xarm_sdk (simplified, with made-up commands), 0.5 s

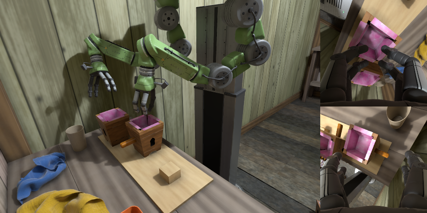R 459 -307 241, 22 37 -90, 29 -91 -30, 126, tips 18 -74 147, 18 74 147, -18 74 147, -18 -74 147. L 422 -25 210, 16 -11 -98, 89 44 9, 25, tips 19 23 145, 18 -19 145, -18 -19 145, -18 19 145. Base. Camera 850 569 542, -60 -69 -41, -73 68 -8
right.set_servo_cartesian([459.1, -307.5, 241.2, -161.4, -17.9, 12.0])
right.set_gripper_position(850)
right.move_thumb(18.4, -73.8, 146.7)
right.move_index(18.4, 73.6, 146.7)
right.move_middle(-18.4, 73.6, 146.7)
right.move_ring(-18.4, -73.6, 146.7)
left.set_servo_cartesian([421.5, -24.6, 210.1, 174.6, 9.6, 115.2])
left.set_gripper_position(170)
left.move_thumb(18.6, 22.6, 145.2)
left.move_index(18.4, -18.6, 145.1)
left.move_middle(-18.4, -18.6, 145.0)
left.move_ring(-18.4, 18.6, 145.0)
base.move(0.0, 0.0, 0.0)

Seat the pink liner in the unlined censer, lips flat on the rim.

right.set_servo_cartesian([458.9, -307.4, 241.3, -161.5, -17.9, 12.0])
left.set_servo_cartesian([424.5, -24.6, 200.4, 176.4, 5.0, 100.8])
left.set_gripper_position(241)
left.move_thumb(18.7, 25.6, 146.2)
left.move_index(18.4, -26.2, 146.8)
left.move_middle(-18.4, -25.7, 146.7)
left.move_ring(-18.4, 26.2, 146.7)
